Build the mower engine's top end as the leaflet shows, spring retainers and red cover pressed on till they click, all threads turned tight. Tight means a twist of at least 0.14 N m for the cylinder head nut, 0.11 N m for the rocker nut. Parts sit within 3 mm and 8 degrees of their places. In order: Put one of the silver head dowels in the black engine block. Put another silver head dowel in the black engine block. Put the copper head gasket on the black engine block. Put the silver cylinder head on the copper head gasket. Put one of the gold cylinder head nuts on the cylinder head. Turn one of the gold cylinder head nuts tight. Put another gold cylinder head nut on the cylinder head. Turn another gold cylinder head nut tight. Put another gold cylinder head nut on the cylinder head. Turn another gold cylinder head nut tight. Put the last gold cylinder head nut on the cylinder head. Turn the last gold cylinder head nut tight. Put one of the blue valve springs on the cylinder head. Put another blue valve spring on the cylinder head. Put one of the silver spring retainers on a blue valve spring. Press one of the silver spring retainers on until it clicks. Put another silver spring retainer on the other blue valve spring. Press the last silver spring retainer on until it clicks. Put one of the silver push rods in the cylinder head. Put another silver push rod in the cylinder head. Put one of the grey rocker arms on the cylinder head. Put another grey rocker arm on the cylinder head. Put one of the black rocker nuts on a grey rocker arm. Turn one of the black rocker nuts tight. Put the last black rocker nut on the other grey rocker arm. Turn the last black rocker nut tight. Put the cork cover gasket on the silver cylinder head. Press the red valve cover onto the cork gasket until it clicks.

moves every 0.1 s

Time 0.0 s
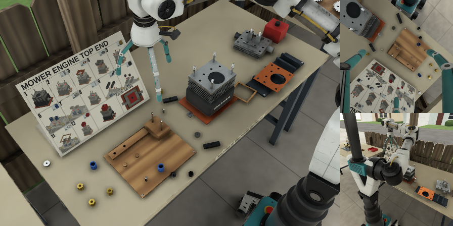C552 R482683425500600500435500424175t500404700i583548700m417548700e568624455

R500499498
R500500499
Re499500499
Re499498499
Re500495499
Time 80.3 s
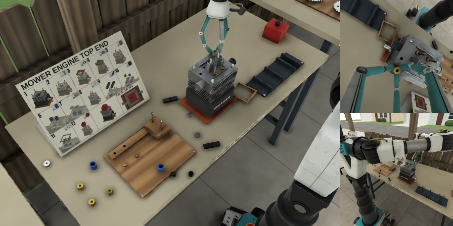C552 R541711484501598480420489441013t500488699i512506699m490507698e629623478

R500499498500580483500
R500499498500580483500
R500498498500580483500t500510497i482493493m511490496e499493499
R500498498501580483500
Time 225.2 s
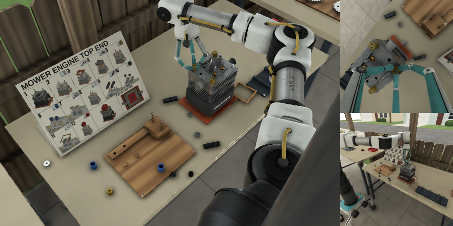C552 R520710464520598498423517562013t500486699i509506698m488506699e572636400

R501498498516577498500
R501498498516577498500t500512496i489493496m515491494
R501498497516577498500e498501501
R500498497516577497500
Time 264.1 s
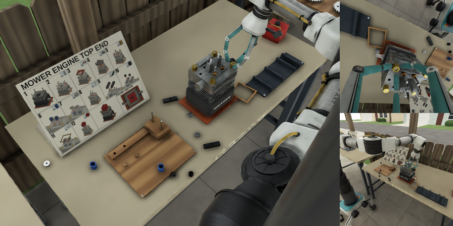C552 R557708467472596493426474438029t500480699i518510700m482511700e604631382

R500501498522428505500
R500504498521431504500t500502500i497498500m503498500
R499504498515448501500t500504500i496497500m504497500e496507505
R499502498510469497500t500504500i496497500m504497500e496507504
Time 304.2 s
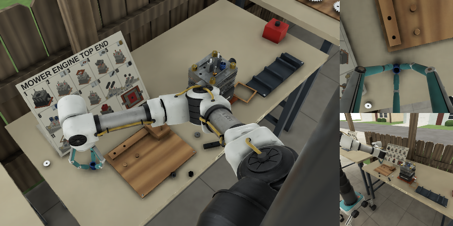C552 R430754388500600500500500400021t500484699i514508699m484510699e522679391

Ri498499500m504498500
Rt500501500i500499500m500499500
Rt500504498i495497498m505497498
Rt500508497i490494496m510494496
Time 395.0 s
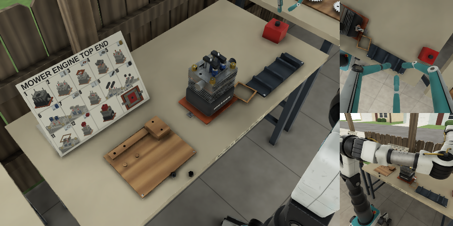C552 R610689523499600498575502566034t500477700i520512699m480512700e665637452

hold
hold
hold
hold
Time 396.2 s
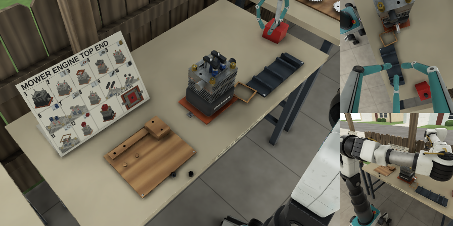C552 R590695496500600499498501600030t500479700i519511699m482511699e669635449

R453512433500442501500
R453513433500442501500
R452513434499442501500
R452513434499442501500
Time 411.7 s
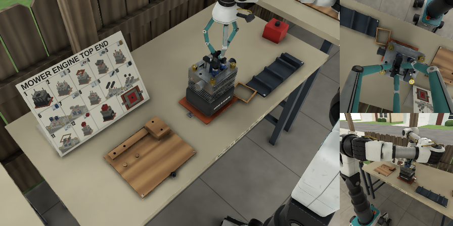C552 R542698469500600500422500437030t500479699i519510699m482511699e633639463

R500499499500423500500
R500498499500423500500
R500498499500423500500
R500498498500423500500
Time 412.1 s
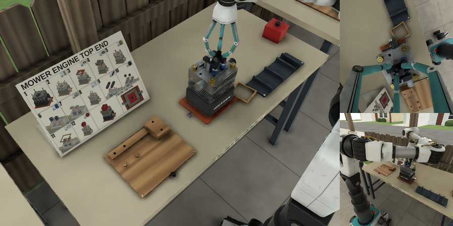C552 R542698469500600500493500400030t500479699i519510699m482511699e633638464

R500499498501423500500
R500499498501424500500e503500499
R500499498501424500500
R500498498500427500500t500502500i498499500m502498500
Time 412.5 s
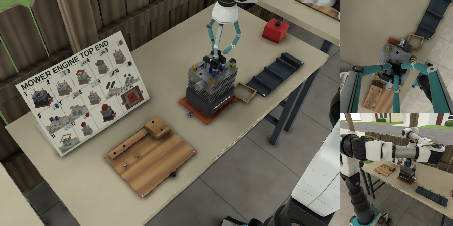C552 R542698469500600500568500427030t500479699i519510699m482511699e633639463

R500499498500446500500t500507500i494497500m507496500
R500499499500468500500t500500501i499500500m501499500
Rt500504499i494497498m506496498
Rt500501500i499499500m502499500
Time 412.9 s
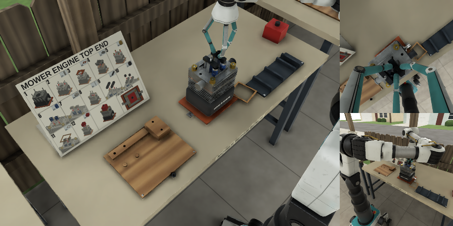C552 R542698469500600500590500456019t500483699i514508698m487507698e633639463

Rt500505500i498498501m503498501
Ri499499502m502499501
Rt500504500i497498500m503498500
Rt500501500i498499499
Rt500505498i494497497m508496497
Rt500507497i491495496m511494495
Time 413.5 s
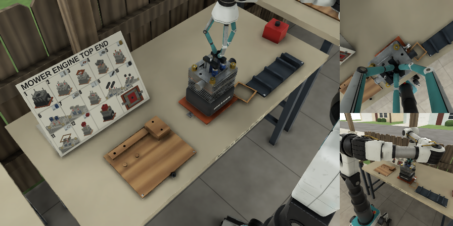C552 R542698469500600500590500457012t500488699i511506699m489506699e633639463

Rm510494496
Ri491495497m510494496
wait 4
R500497498
hold
hold
R500497499500523500500
R500498499500546500500e502498500
R500498499500565500500
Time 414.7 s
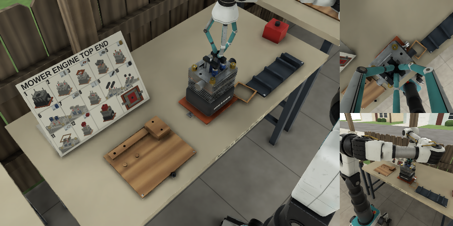C552 R542698469500600500581500442012t500488699i511506699m490506699e633639463

R500498498500573500500
R500497498500576500500t500507498i490496497m510493496
R500498498500578500500t500508497i489495496m512492495
R500498498500578500500t500509497i487495495m513491494e500497500
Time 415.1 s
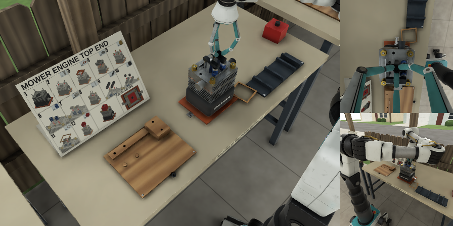C552 R542698469500600500516500401012t500488699i512506699m490506699e633639463

R500498498500578500500t500510497i486494495
R500498498500578500500
R500498498500578500500
R500498498500578500500m513491495
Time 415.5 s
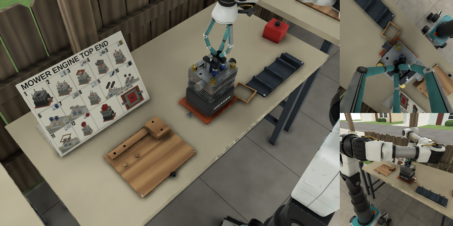C552 R542698469500600500437500422011t500488699i511506699m490506699e633638463

R500498498500578500500
R500498498500578500500e500498500
R500498498500578500500
R500498498500578500500
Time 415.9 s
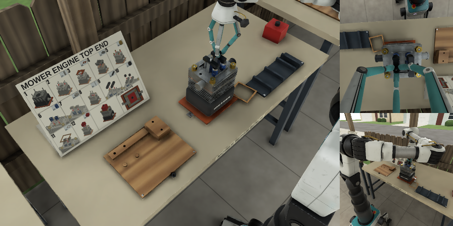C552 R542698469500600500400500494011t500488699i511505699m490506699e633638464

R500498498500578500500
R500498498500578500500
R500498498500578500500
R500498498500578500500e504500499
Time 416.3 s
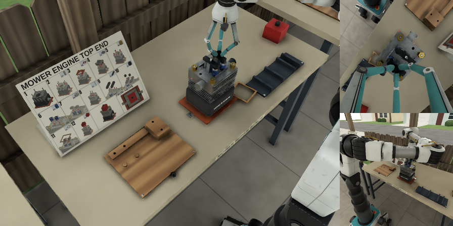C552 R542698469500600500428500570011t500488699i511506699m490506699e633639464

R500498499500578500500
R500498499500578500500
R500498499501578500500
R500498499501578500500e502499500
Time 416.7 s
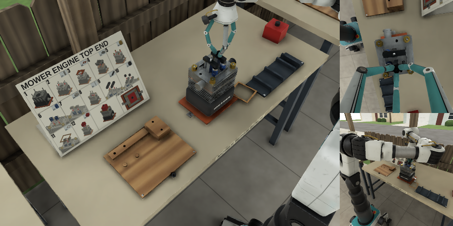C552 R542698469500600500503500600011t500488699i511506699m490506699e633639463

R500498498501578500500i487495496m514490494
R500498499500578501500
R500498499500575501500t500507498i491496497m511493496
R500498499500555500500t500502499i497499499m504498499
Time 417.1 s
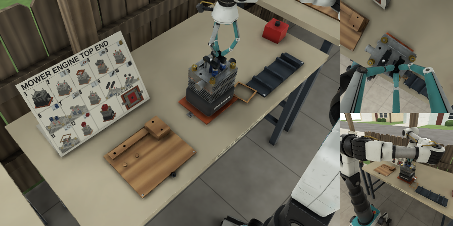C552 R542698469500600500576500565011t500488699i511506699m489505699e633639463

R500498498500533500500t500499500i501500500m500501500
Rt500499500i501501500m499501500
Rt500498500i502501500m498501500
Rt500498500i502501500
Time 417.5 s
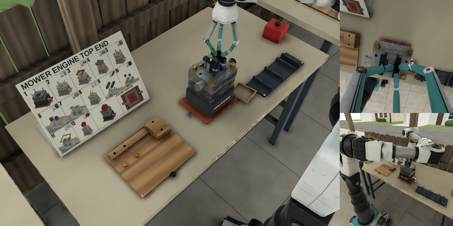C552 R542698469500600500591500541016t500486699i513506699m488507700e633639463

Rt500494500i505503500m494503500
Rt500494500i505503500
Ri504503500
hold
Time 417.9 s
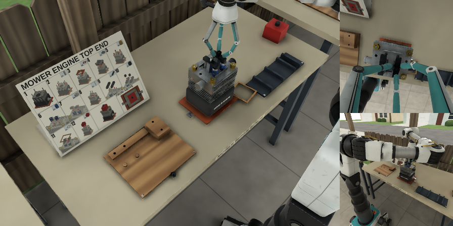C552 R542698469500600500591500541029t500479699i518510699m482510700e633639463

hold
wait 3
R500499499501477500500
R500499499501454500500e501496500
R500499499500434500500
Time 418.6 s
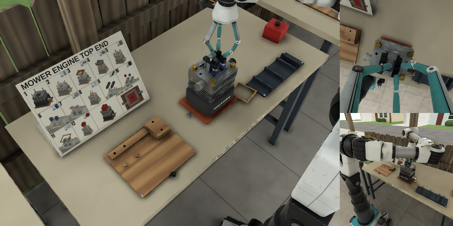C552 R542698469500600500583500556029t500479699i518510699m482510700e633639463

R500498498500426500500
R500498498500424500500
R500498498500423500500
R500499498500422500500
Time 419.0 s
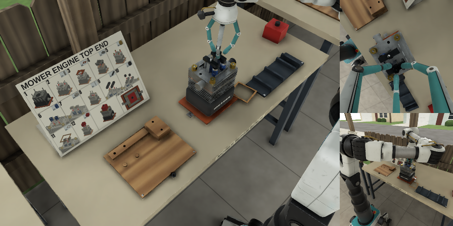C552 R542698469500600500518500598029t500479699i518510699m482510700e633639463

R500499499500422500500e502500499
R500499499500422500500
R500498499500422500500
R500499498500422500500
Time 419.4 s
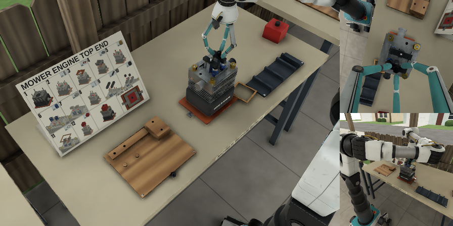C552 R542698469500600500439500579029t500479699i518510699m482510700e633639463

R500499498501422500500e502499500
R500499498501423500500
R500498498501423500500
R500498498500422500500
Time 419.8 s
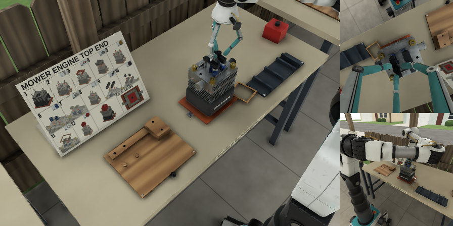C552 R542698469500600500400500509029t500479699i518510699m482510700e633639463

R500498499500422499500
R500499499500422499500e501498500
R500499498500422500500
R500499498500422500500
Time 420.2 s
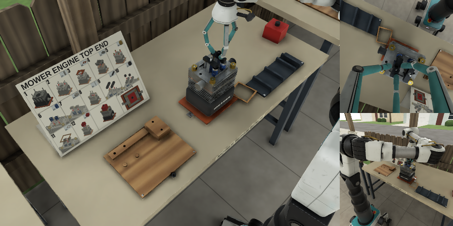C552 R542698469500600500427500432029t500479699i518510699m482510700e633639464

R500498498500422500500
R500499498500422500500
R500498499500423500500e502498500
R500498499500423500500
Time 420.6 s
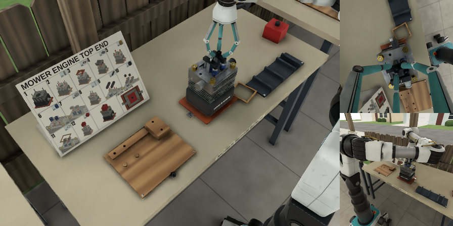C552 R542698469500600500501500400029t500479699i518510699m482510700e633639464

R500498499501423500500
R500499498500422500500
R500499498500426500500t500501500i498499500m504498499
R500499498500445500500t500507500i493496500m505497499
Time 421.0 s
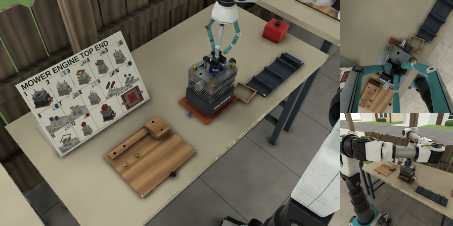C552 R542698469500600500574500432029t500479699i518510699m482510700e633639464

Rt500510500i491495500
R500499498500486500500t500504500i496498500m504498500
Rt500504500i497498500m504498500
Rt500499500i500500499
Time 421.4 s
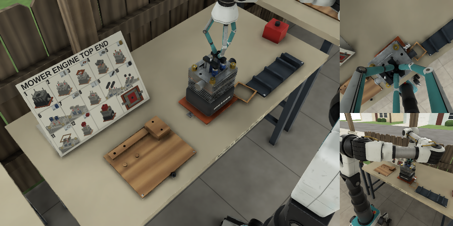C552 R542698469500600500590500455015t500486699i512507700m488507699e632639464

Rt500503499i495497498m503498499
Rt500506498i490494496m507496497
Rt500511496i485492494m512493494
Ri486492495m512493495
hold
Rt500509497
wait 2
R500498498501523500500
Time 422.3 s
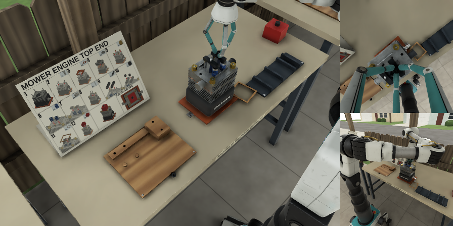C552 R542698469500600500589500455011t500488698i510506699m489506699e632639464

R500498498501546500500e505498499
R500498498501565500500
R500498499500573501500
R500498498500576501500
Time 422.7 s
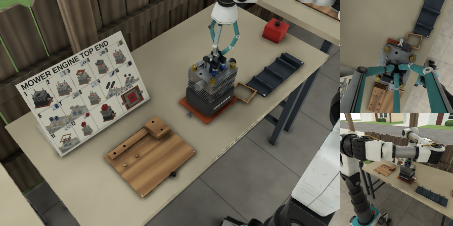C552 R542698469500600500544500410011t500488698i511506699m490507699e633639463

R500498499500578501500
R500498498500578500500i485493494e502499500
R500498498500578500500
R500498498500578500500
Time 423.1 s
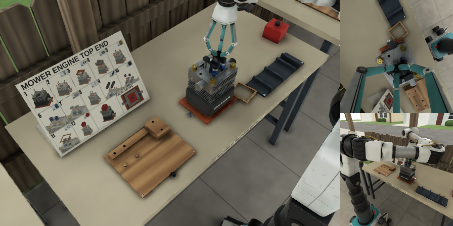C552 R542698469500600500463500407011t500488698i511506699m490506699e633639463

R500498498500578500500
R500498498500578500500e502498500
R500498498500578500500
R500498498500578500500
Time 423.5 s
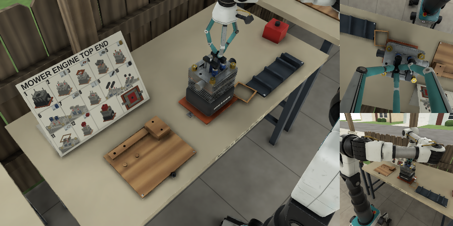C552 R542698469500600500407500464011t500488698i511506699m490506699e633638464

R500498498500578500500
R500498499500578500500
R500498499500578500500
R500498499500578500500e503500499
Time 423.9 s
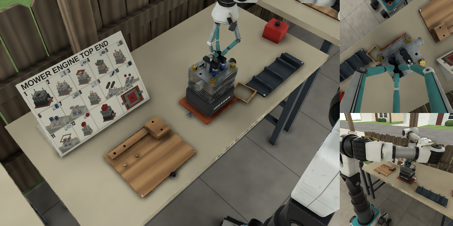C552 R542698469500600500411500545011t500488698i511506699m490506699e633639464

R500498499500578500500
R500498499501578500500
R500499498501578500500i485494494m510492496
R500499498501577500500e502498500
